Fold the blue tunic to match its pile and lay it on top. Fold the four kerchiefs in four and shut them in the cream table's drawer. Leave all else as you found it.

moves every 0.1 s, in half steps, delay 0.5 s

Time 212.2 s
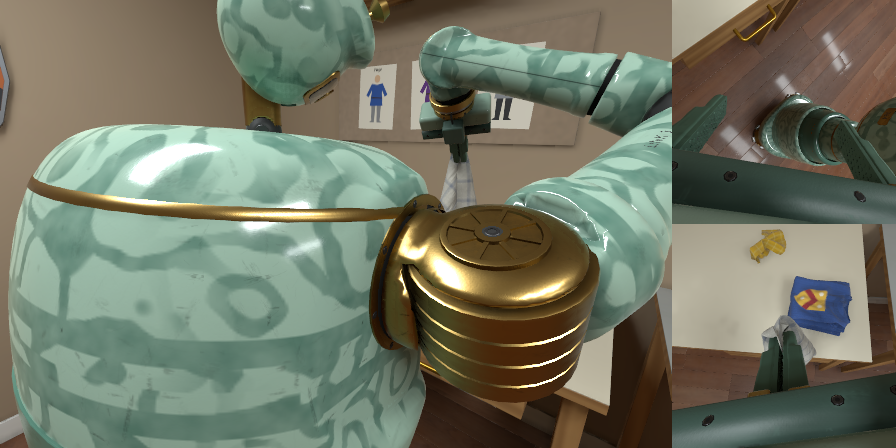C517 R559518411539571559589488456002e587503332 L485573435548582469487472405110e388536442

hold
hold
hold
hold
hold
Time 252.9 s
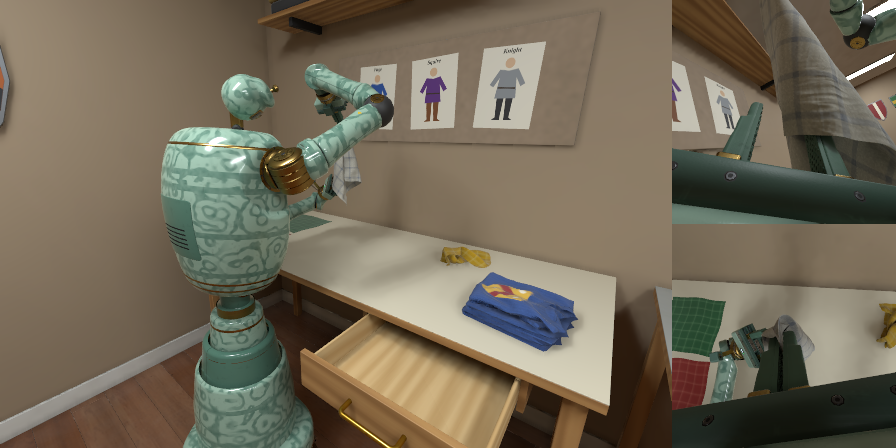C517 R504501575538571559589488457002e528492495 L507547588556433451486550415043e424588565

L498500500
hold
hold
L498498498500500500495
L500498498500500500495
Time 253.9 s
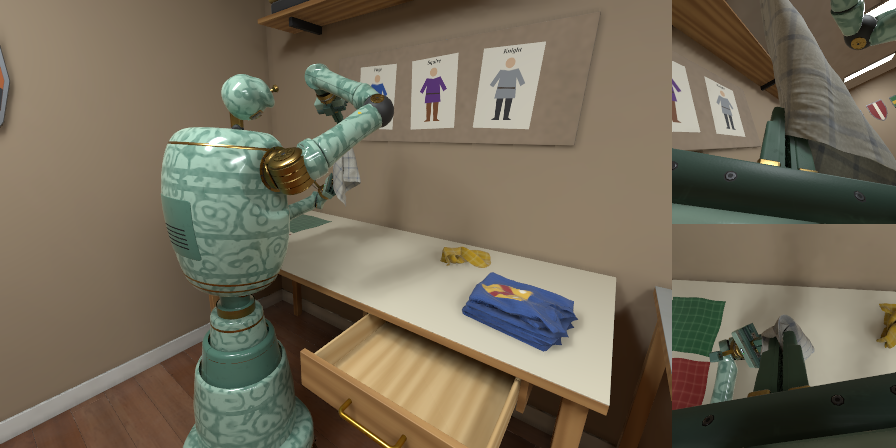C517 R504501575538571559589488457002e528492495 L507547588556433451486550415002e424589565

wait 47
R501502494501506504500 L496498497504498501500
R504506488503512508500 L491498495508496501500
R506510483504516515500e508502487 L487498494514494502500
R509514477505522519500e508502485 L485498494518492503500
R512516475505524521500 L483498494518490503500
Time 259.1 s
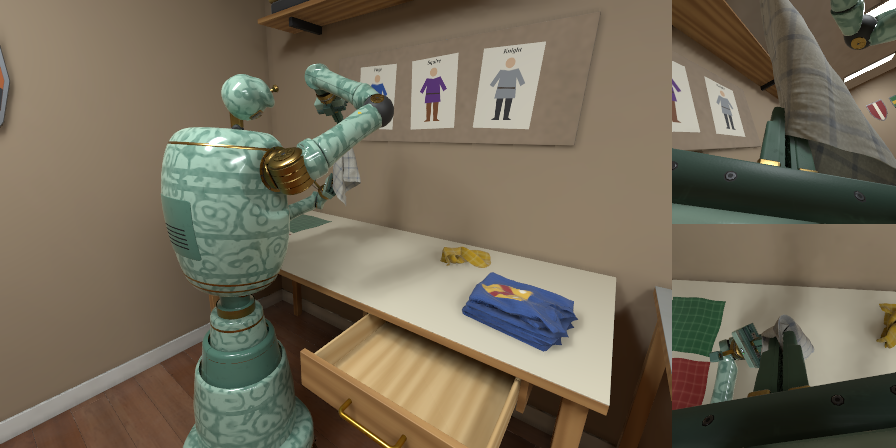C517 R504501575538571559589488457002e528492495 L507547588556433451486550415002e424588565

R510514475505524521500 L481496491516490502500
R510514475505524521500 L481496491518490503500
R509514477503524521500 L483498492518490504500
R509514477503524521500 L485498492518490503500
R509514477505526521500 L483498492518490503500
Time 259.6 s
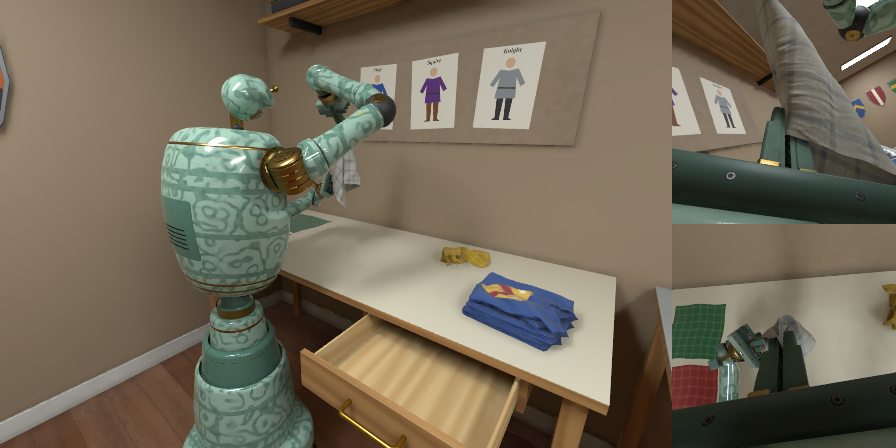C517 R506504571538574556583500444002e530492491 L504547587560440447489559420002e420592565

R510516475505526521500 L481498493518490503500
R510516475505524521500 L483498494518490503500
R509514477505524521500 L483498494518492503500
R509514477505524521500 L483496494518492504500
R507516477505524521500 L483498494518490504500
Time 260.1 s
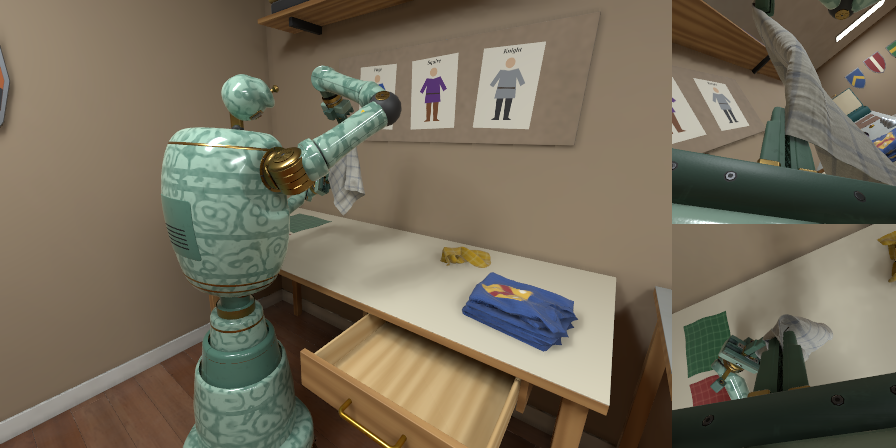C517 R509508566535578551568517428002e532491485 L500546585566450445494570429002e417594564

R507516477505524521500 L483498494518490503500
R507516477503524521500 L483498494518490503500
R505518478503524519500 L483498494518490503500
R503520480503526519500 L481500493518492503500e488506496
R501522482503526521500 L481500491520494503500
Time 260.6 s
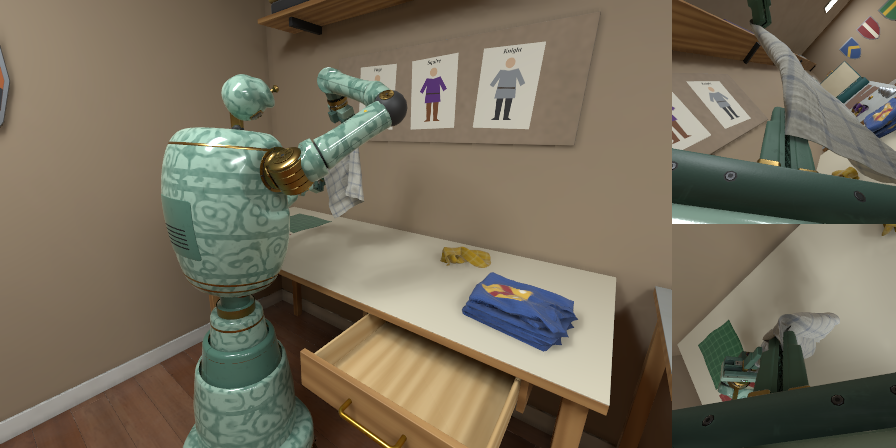C517 R512512559530583548541533415002e534492477 L495546583574463444498582443002e411597564

R500524484501526520500e508512487 L481500491520494503500
R500528484497524520500 L481502493520496503500
R496530485497526520500 L481502493522496503500
R494530485499526520500e500498488 L481502491522496503500
R494530485497526520500e499492480 L479502491522496501500
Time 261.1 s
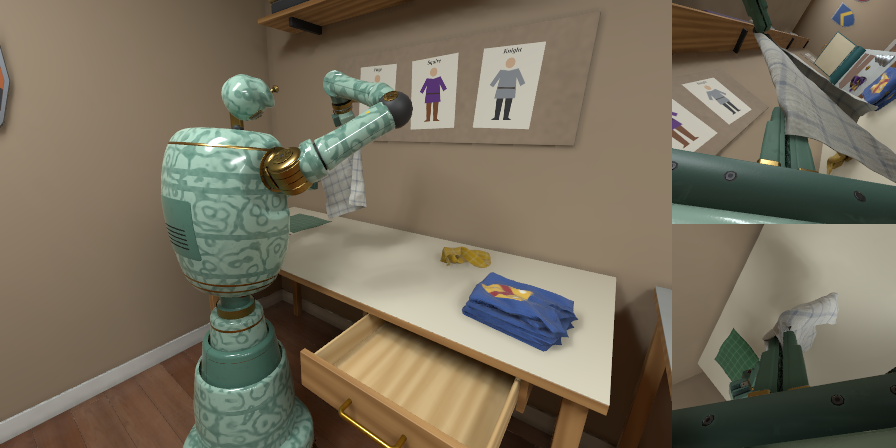C517 R513518553525586544513542410002e536493470 L490546582580474445500591458002e407599565

R494532487497526520500e495486481 L479502491522496501500
R493532489497526520500e491482479 L479504493522496503500
R492532487497524520500e484472473 L479504493522498503500
R492532487499524520500e478464473 L481502493522498503500
R494530487499526518500e475460474 L481502493522496503500
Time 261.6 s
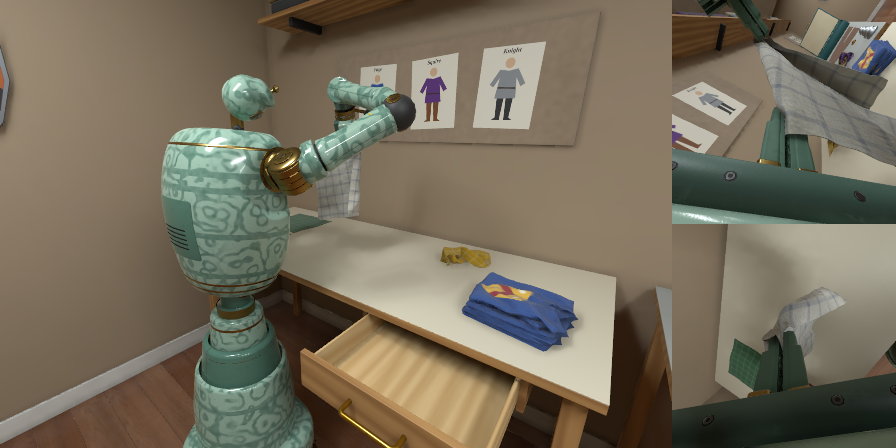C517 R513526549518591538483541410002e537494467 L485547580583488446499597477002e403600568

R494530487497526518500e473462480 L479502491522496503500
R491532489497526520500e472464484 L479504493522496503500
R493530489499526520500e476470486 L480504495522496503500
R494530487499526520500e477474489 L481502493522496503500
R494530487497526520500e477476493 L479502491522496503500
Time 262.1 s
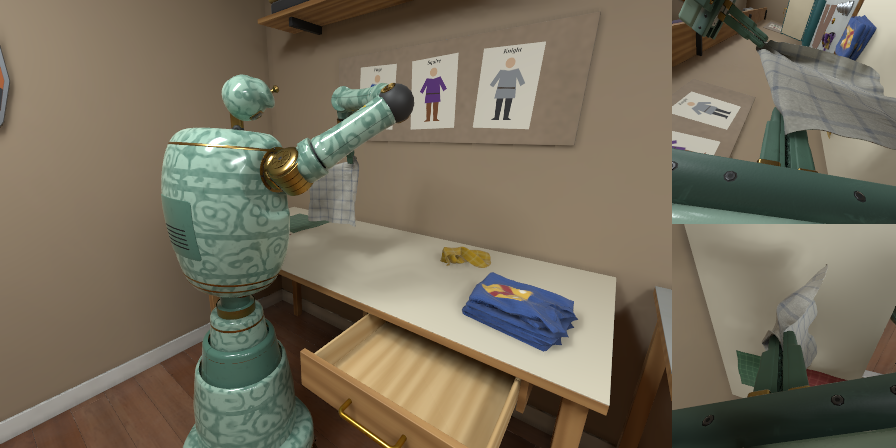C517 R511535546509594533457534416002e534488462 L480548578585500447497600495002e399600571

R493528489497524518500e480478497 L479502493522496503500
R495524491498520514500e486484498 L482502497518498503500
R497518492499514510500e490490499 L486502498512500502500
R499508494499508506500e494496499 L492500499506500501500
hold
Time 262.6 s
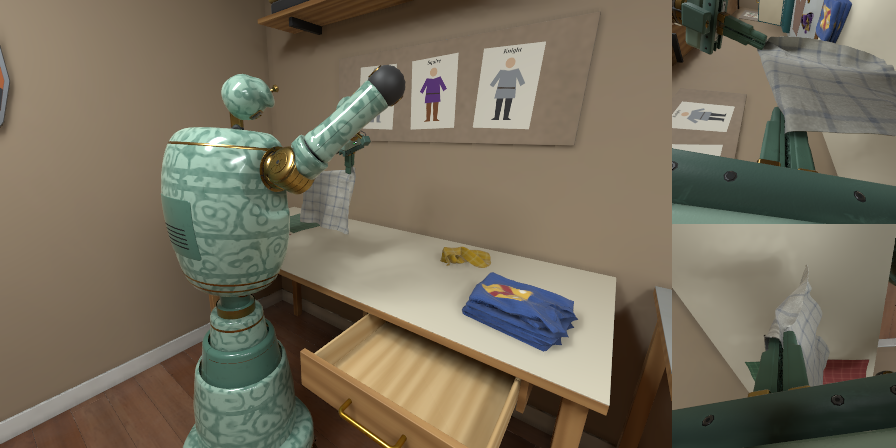C517 R509544543499595531433522429002e527479457 L475549576587513452494599516002e394600574

R502500498
hold
hold
hold
hold
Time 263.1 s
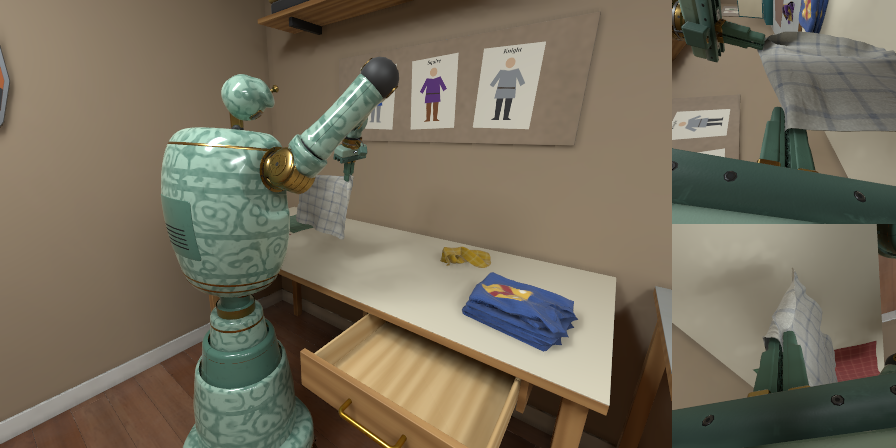C517 R508549541492595530420512441002e523475457 L472549575588521457492595529002e391599577

hold
hold
hold
hold
hold
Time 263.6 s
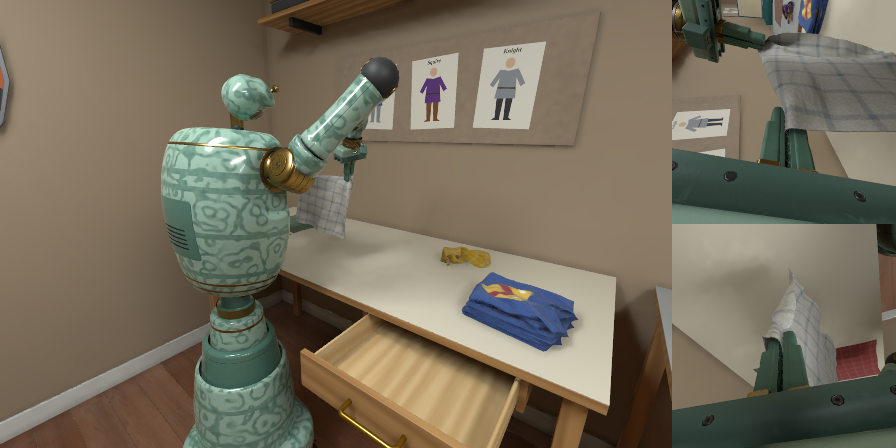C517 R508549541492595530420512441002e523475457 L472549575588521457492595530002e391599577

hold
hold
R497510492498498500500 L493512495502500502500
R490526484496496499500 L486526488505500505500
R483542477494494499500 L481540479507500509500
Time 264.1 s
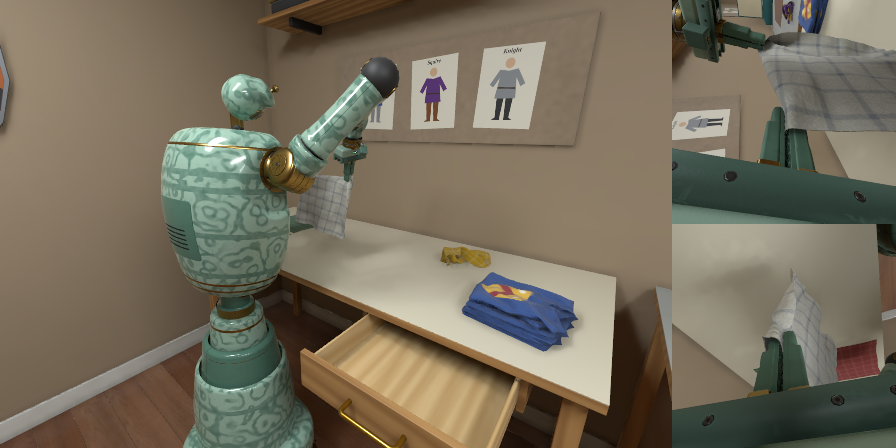C517 R508549541492595530420512441002e523475457 L472549575588521457492595530002e391599577

R479552475494492501500 L477552475510500512500e466518471
R481556477494490503500 L479556477512500512500e468518469
R488554484494490501500 L486556484510500512500e471514474
R498554498494494499500 L498554498509500511500e483510479
R510550512496496497500 L509552511507500509500e494506483
R523548523496498497500 L521550525507500509500e506504489
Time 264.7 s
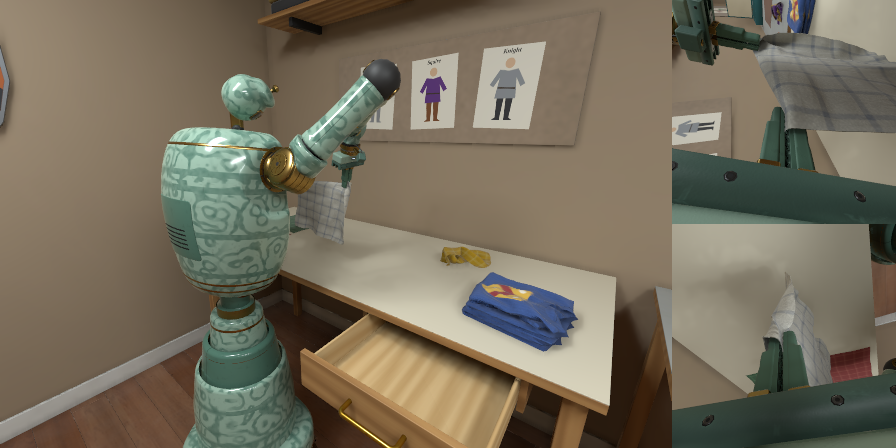C517 R505556538490596527422509438002e524476457 L469556571587527458487593533002e387601575

R530546532496500497500 L528548534507500509500
R533546537497500495500 L531546539505500507500
R533546537 L531546539505500507500
R533546535499498496500 L531546539507500507500e527498498
R533546535 L531546537507500507500
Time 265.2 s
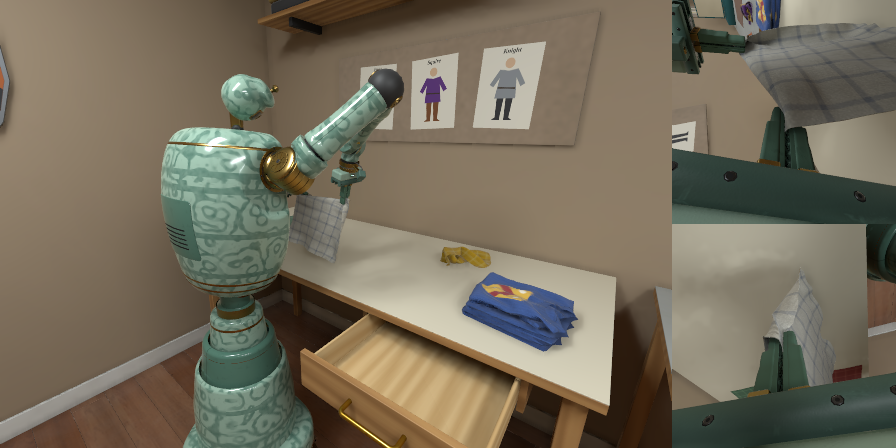C517 R504571538488597523425506434002e528481464 L468571570584538461479589541002e382605567

R533548535499502496500 L531548537507498507500
R531548535497502495500 L529548536505498509500
R529548534497502495500 L529548536505498509500
R529548534497504495500 L529550536507498509500e528494500
R531550535 L529552534507498509500
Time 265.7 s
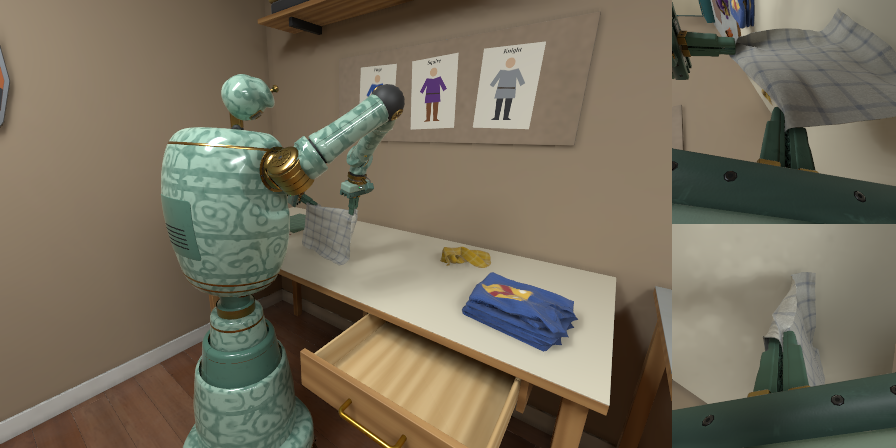C517 R514585549490597520426506433002e532490480 L478585581580547463473584547002e389604566

R529550534498504498500 L529550534507498509500
R529550534497506495500 L527550536507498509500
R529550534497504495500 L527550536507498509500
R530550532496506497500 L528552534505496511500
R530550532494508497500e498560532 L529550534505496511500e531486506
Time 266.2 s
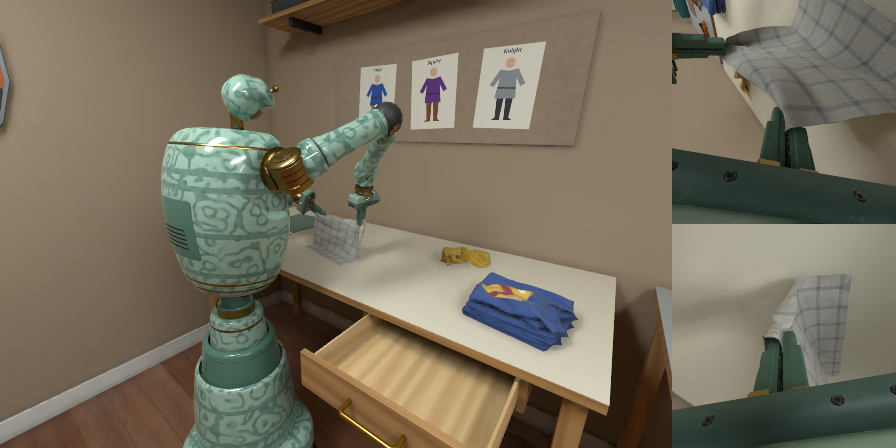C517 R522599558493598517424506435002e534500492 L487599591577555466466579551002e396602567

R528550532493510495500e493562535 L528548534507496511500
R528552532493512495500e489566535 L527548536507496511500
R528550532492512497500e485568532 L527546536505496511500
R528546530492514497500e483574532 L528544534505496509500
R528544530490518497500e473576537 L528540534505496509500
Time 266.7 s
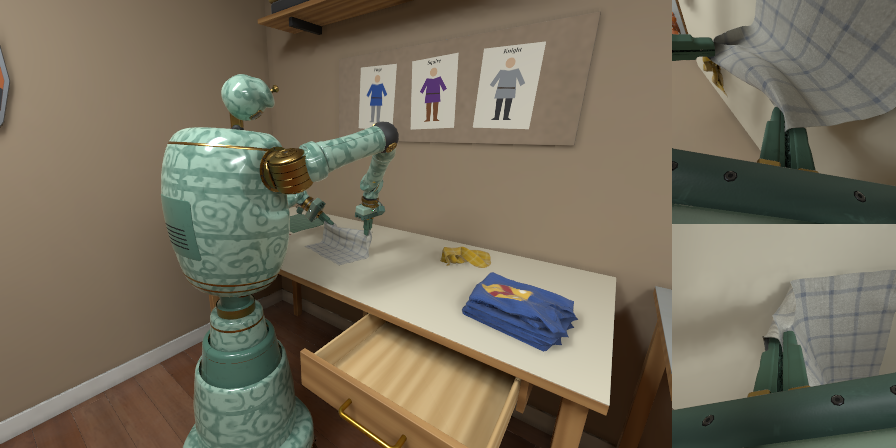C517 R531612568496599514420505440002e533514503 L495612600572562470459573554002e403599570

R526540528488522496500e462576541 L526534534505496507500
R521528521488520498500e460564537 L520524527
R514518512490516499500e466548528 L512516518504500503500
R507508505494510499500e478528513 L505506509
Re492510503
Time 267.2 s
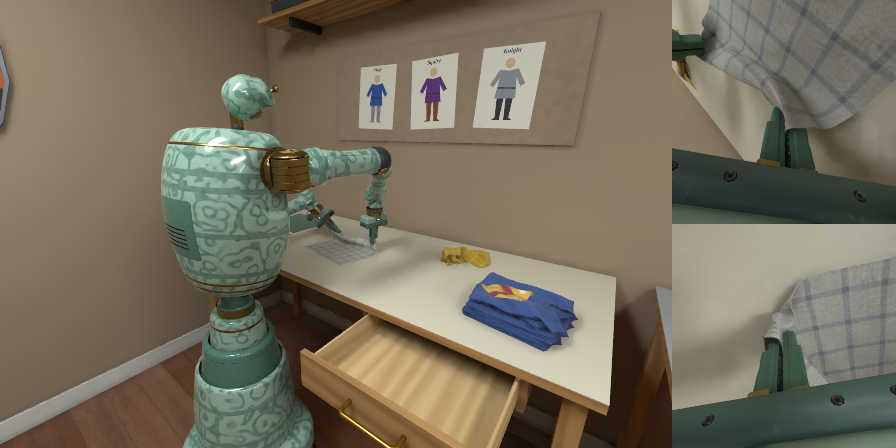C517 R538624576499600507414503449002e530529510 L502624608568569474452568555002e410594574

hold
L498500502
L500500502500498502500
R501502494 L503500506500494500500
R501502494 L511500510500488500500
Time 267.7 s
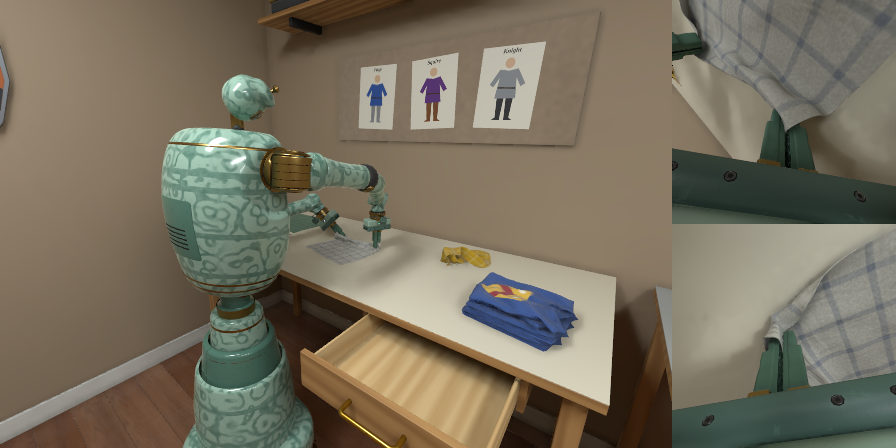C517 R541630581500600499408499461002e521544519 L507628613566571476450565557002e416588579

L518500515500482500500
R501504496 L525500520500478500500
R501504496 L527500520502474502500
R501504496 L527500522502474502500
L527498522500474500500
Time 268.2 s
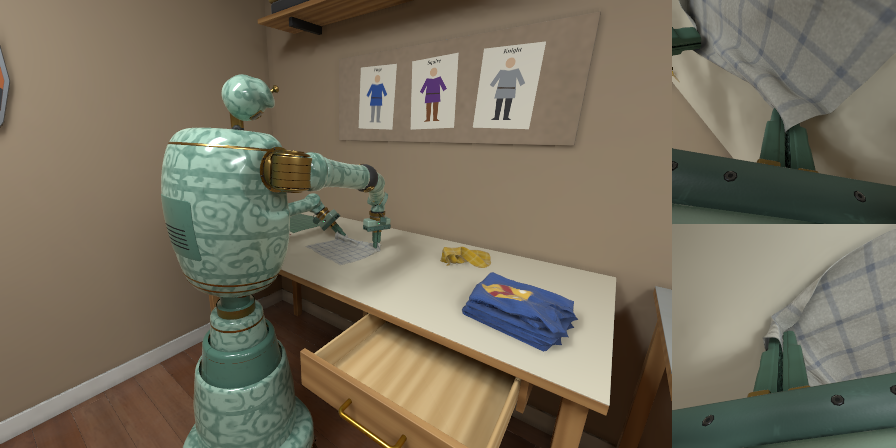C517 R541630581500600500408500461002e521544519 L507629614567571478448566555002e416588579

L525498520500474500500
R500500498 L520500517500480500500
L512500512502486500500
R498500498 L505498505502492500500
hold
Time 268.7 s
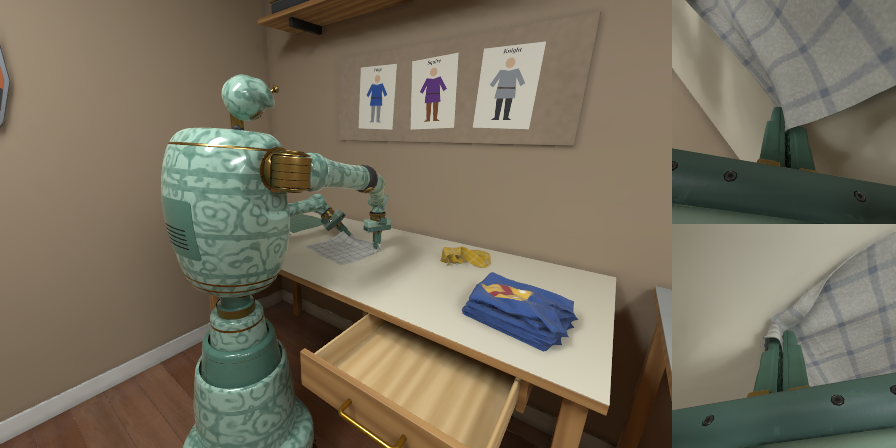C517 R542631580500600499408500461002e521545519 L515629620570571495436565541002e420585578

R500500498
L500500500
hold
hold
hold
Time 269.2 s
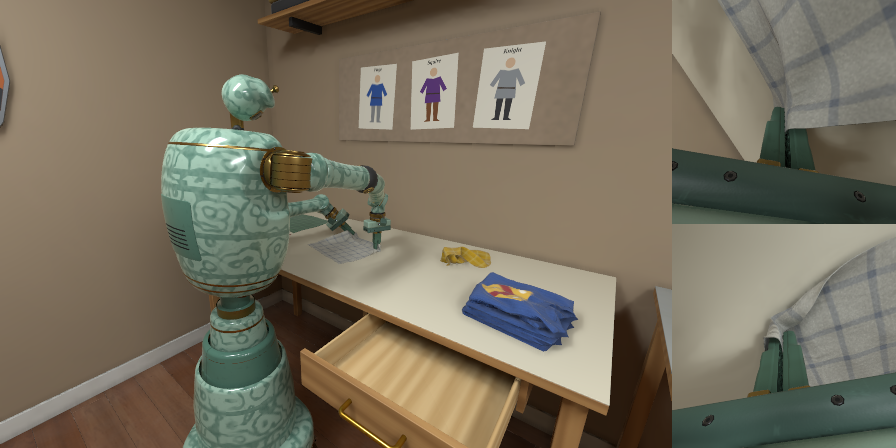C517 R542631580500600499408500461002e521545519 L519629623570571503432565534002e422583578

hold
R500500498
hold
R500502498
hold
R500502500500502498505
hold
R502500498500500500509
R506498499
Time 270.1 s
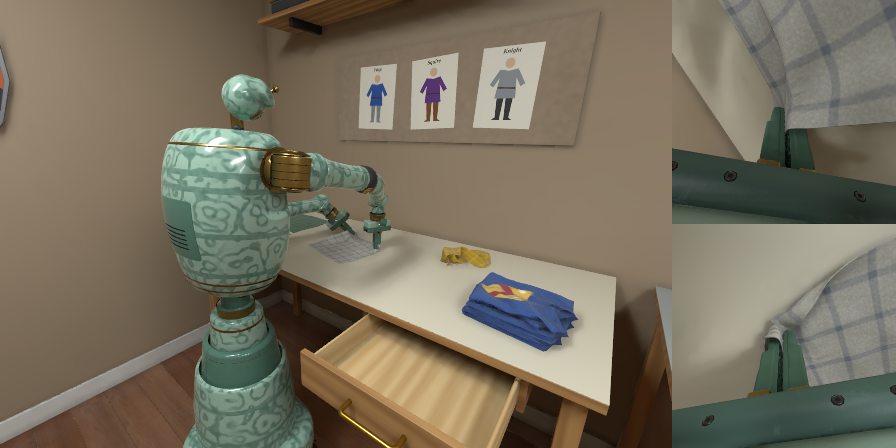C517 R542632580500600499408500461002e521545519 L519629623570571503432565534002e423583578

R510498501500500500512
R510500503
R512502504500500500513
R512502502
R514502502502500500509
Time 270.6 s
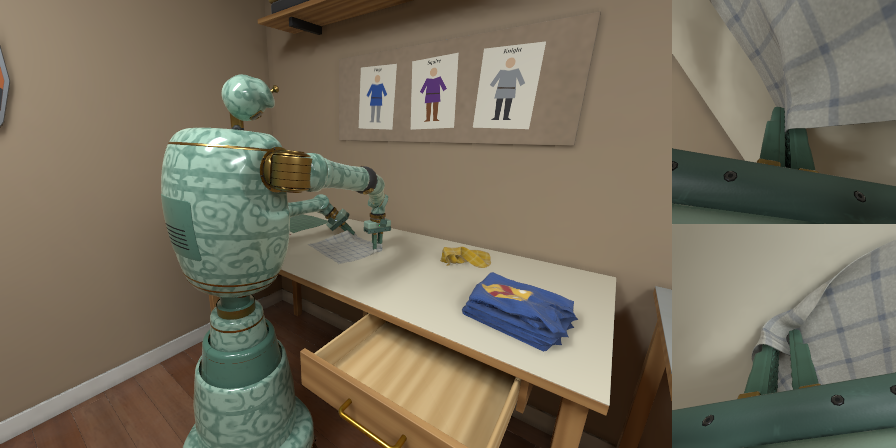C517 R543632580500600499408500461013e520546519 L519629623570571503432565534002e423583578

R512502502
R510500501500500500503
R508502501
hold
hold
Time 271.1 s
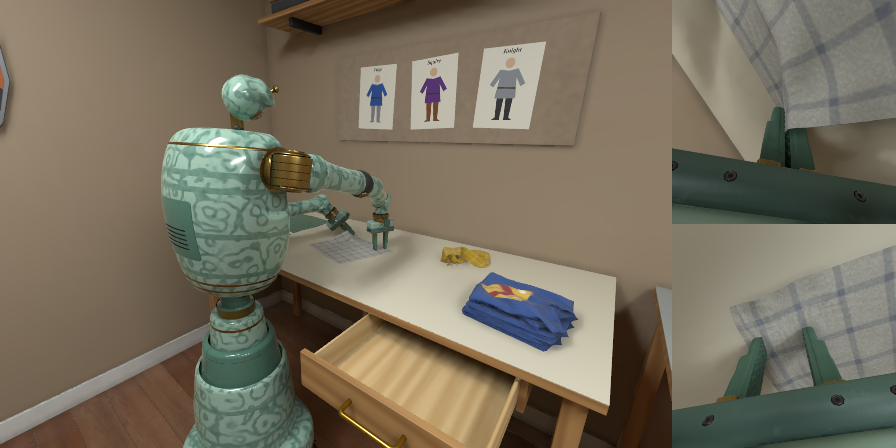C517 R546632581500600499408500461047e517549520 L519629623570571503432565534002e423583578

hold
hold
Re481510507 L498500500500498500507
hold
L500498500
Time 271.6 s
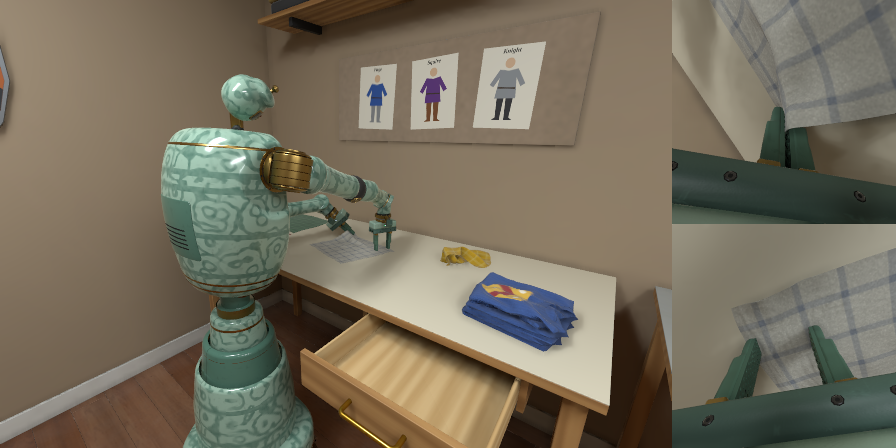C517 R548633581500600500408500461050e512554523 L519629623570571503432565534002e423583578

hold
L500500500500500500506
hold
hold
hold
R500490498e532478486 L488494500
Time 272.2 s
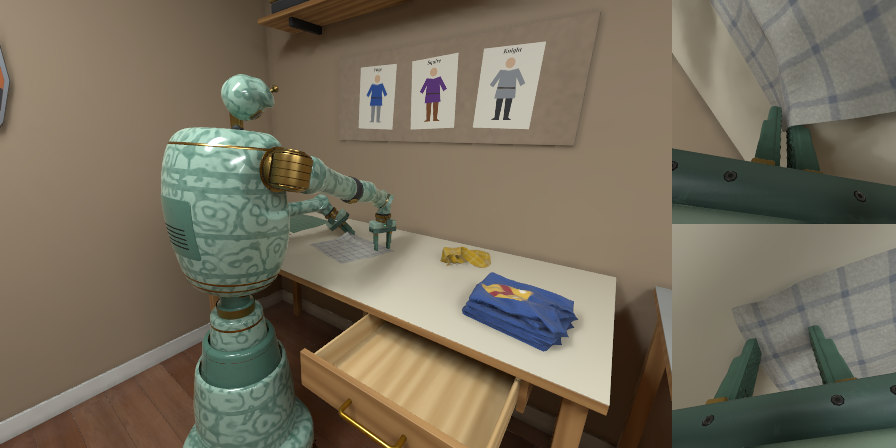C517 R548633581500600500408500461050e509555524 L519629623570571503432565533008e423583578

R497478495500500500497e563452468 L471490504500502500506
R489460490e574434460 L457482506
R482450483500500500500 L449474507500502500505
R479450479 L451470505498500502500
R479456479 L459472504497496504500
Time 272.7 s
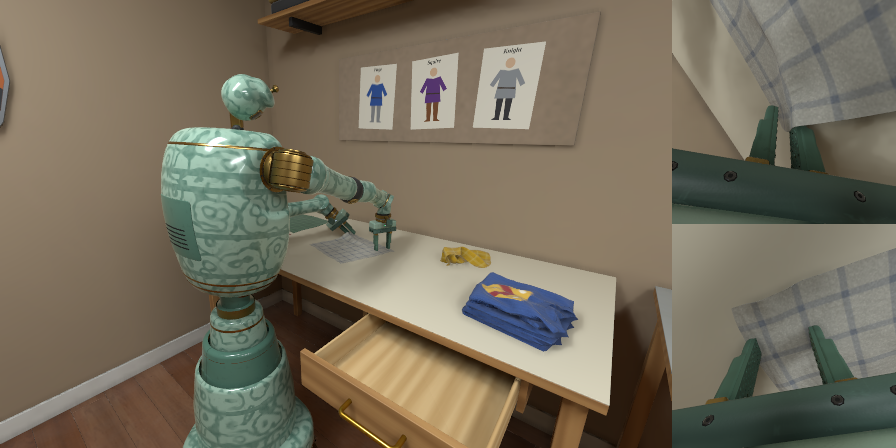C517 R548633581500600499408500461050e509555524 L518629623570571503432565533014e422583578

R480468481500498500500 L474476498495488509500
R482476483500496500500e514462486 L483480494492482517500e514498486
R482482485500496502497e507464493 L489482490489478519500
R484484486500496502500e503464496 L491484491489478519504
R484484486e503466496 L491484489491478521500
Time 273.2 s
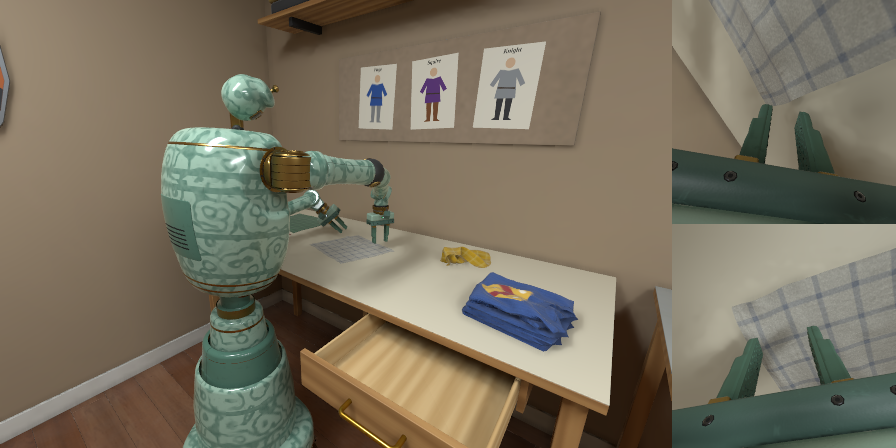C517 R544621577501600500408501461047e528536513 L505622625569572503431564532025e413591576

R484484486500496500500e503468494 L491484489491478521500
R486486486e501470496 L492484487489478519500
R486484486500496500500e498468498 L491482489489478519503
R484484486500496500500 L490484488491480521500e526478500
R484484486500496500497 L492482487491480521500e521478509
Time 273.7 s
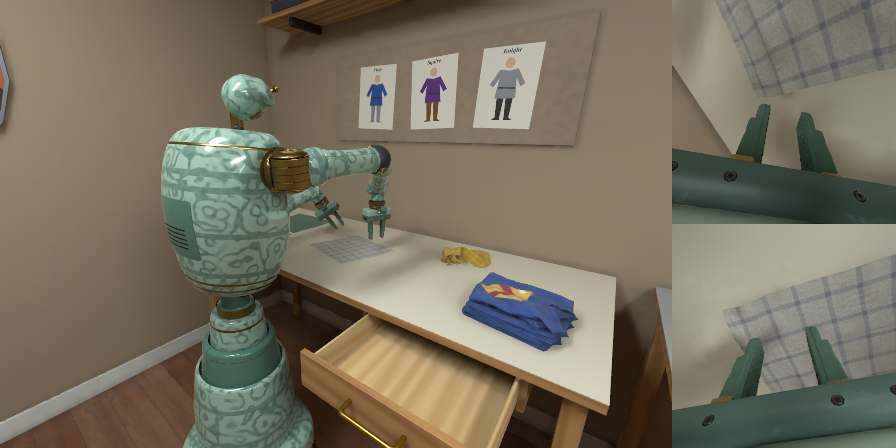C517 R539616573500600500409500458044e530526510 L502618623554583509416553511029e418589572

R484486486498496500500 L492484487489478519500e519478511
R484486486498496500500 L492482487489478519503e519476509
R484484488500496500500 L490482486489478521500e521474509
R484484486 L490482486491478521500e521472509
R484486486500496502500 L490482484491478519500e521470507
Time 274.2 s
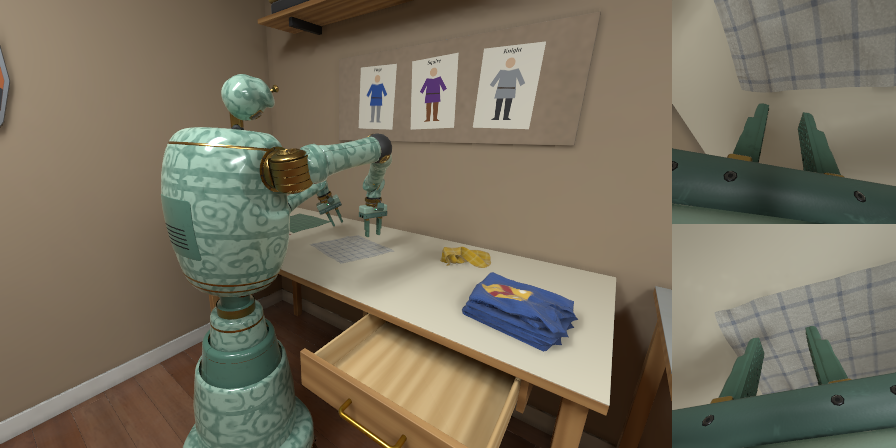C517 R535612570501600500411501455044e530519509 L500614620538592510408539491032e424586571

R484486488 L490482484489478519503e521470507
R484486486500496500497 L490482486489478519500e523468507
R484486486 L490482486489480519500e522468505
R488486488500498500500 L491484489492484515500e518472504
R489490490 L493488491494488511500e514480504
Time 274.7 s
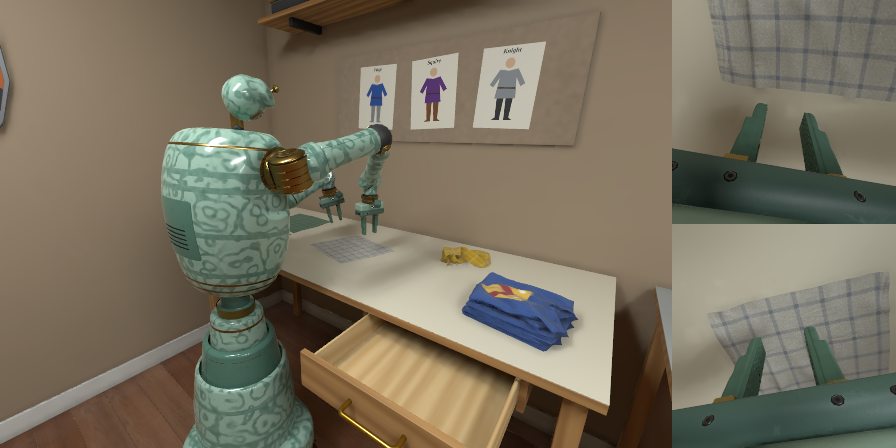C517 R531608566500600500413500451041e530511507 L497609616517598507408518466035e431577574

R495494495500498500500 L497492495497492506500
hold
L500500500500500500500
hold
hold
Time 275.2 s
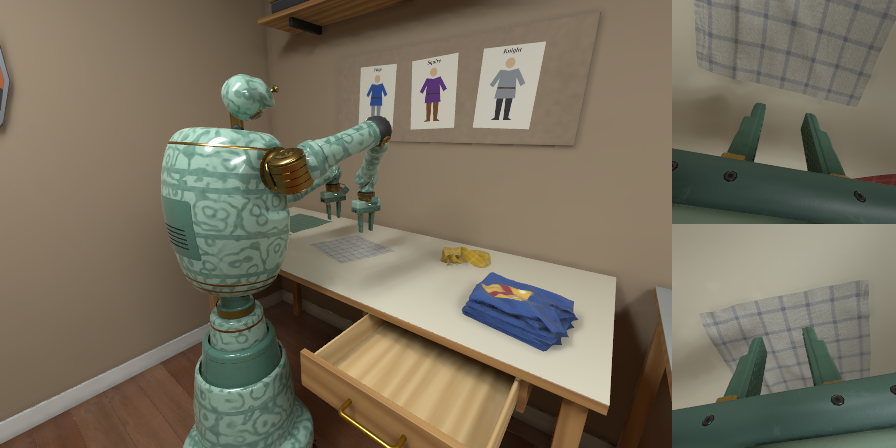C517 R527605562501600500414501449038e528505505 L495605613501600500414501450038e436570575

R500512500 L500510498
R502526502 L503524496
R502542502 L506542497
R503550505500498500500 L508554499500498500500
R504556503 L506558499
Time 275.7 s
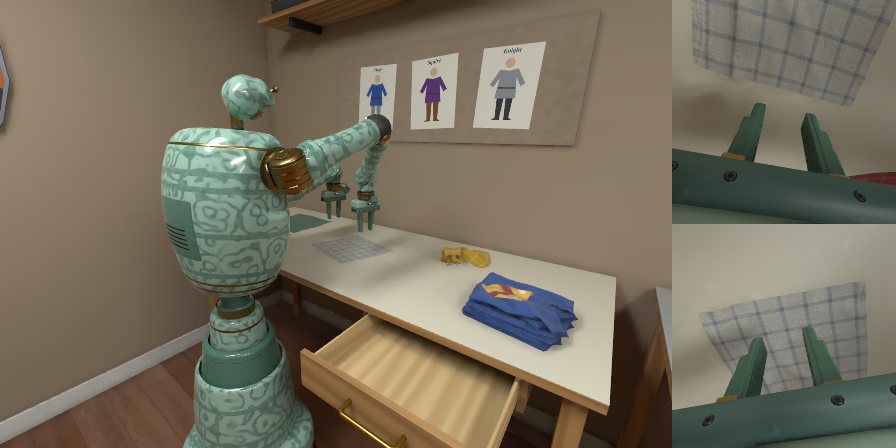C517 R527605562500600500414500449038e528505505 L495604613500600500414500449038e436570575

R502556502 L508556497
R502558502 L506556497
R502556502500498500500e505554505 L504554499
R500544500 L502544498
R500530500 L502530498
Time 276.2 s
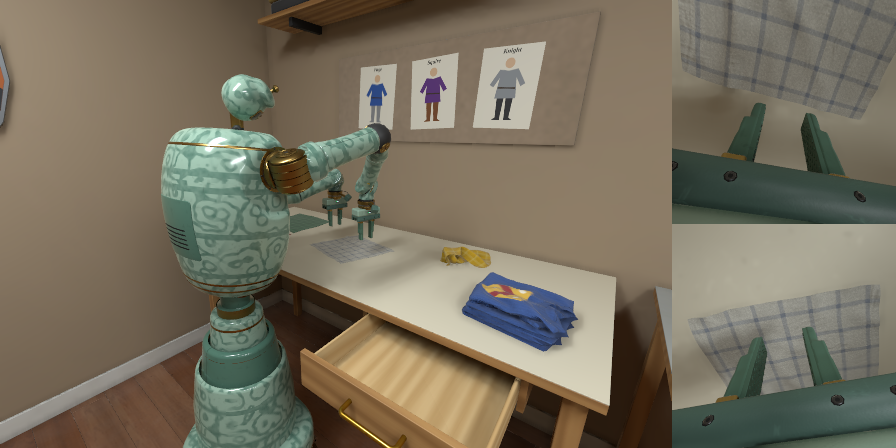C517 R528616563500600499415500448038e529514509 L497616613500600500415500448038e434571577

R500514500 L500514498
hold
hold
hold
hold
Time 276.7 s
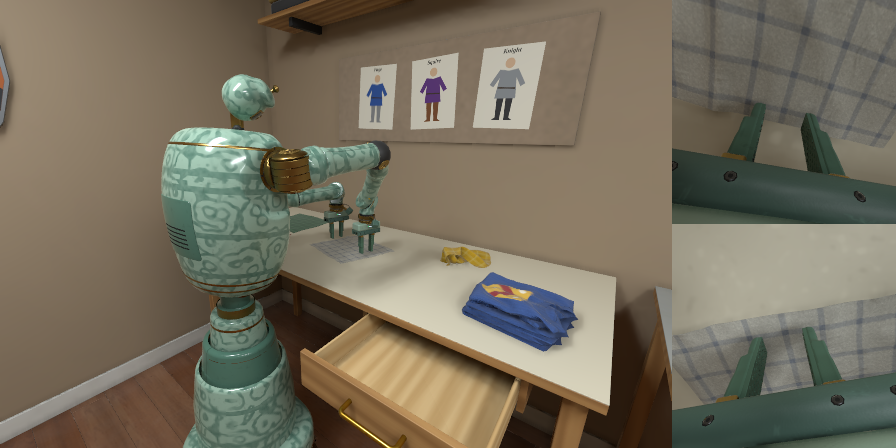C517 R528630564500600499415499447038e529526511 L498630612500600500414500448038e434570578

R498500500 L498500500
R498502500 L498502500
R498504500 L500504500
R500504498 L500504500
R500504498 L500504498
R500504500 L500506498
R498504500 L498506500
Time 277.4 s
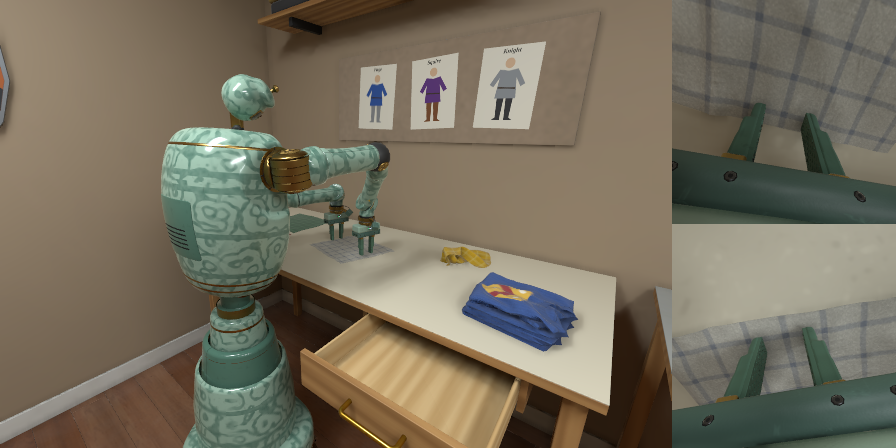C517 R528631564500600499415500447038e529526511 L498631612500600500414500448038e434570578

R498504500 L498504500
R500504500500500500493 L498506500500498500492
R500502500
R500504500
hold
